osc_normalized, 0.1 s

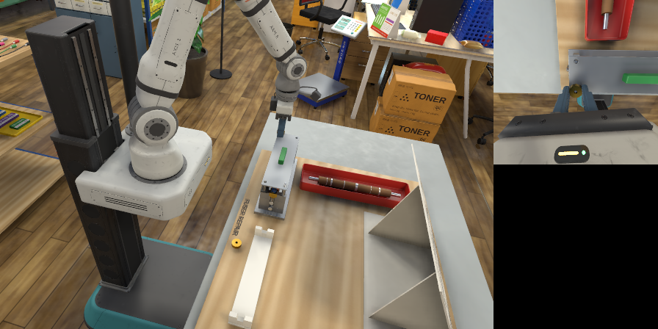R 383 234 139, 0 1 -100, 8 -100 -1, 23. Base. Camera 439 -695 733, -13 77 -63, 97 23 7

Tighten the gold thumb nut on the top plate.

[0.002, 0.001, 0.005, -0.001, 0.001, -0.051, 0.73, 0.000, 0.000, 0.000]
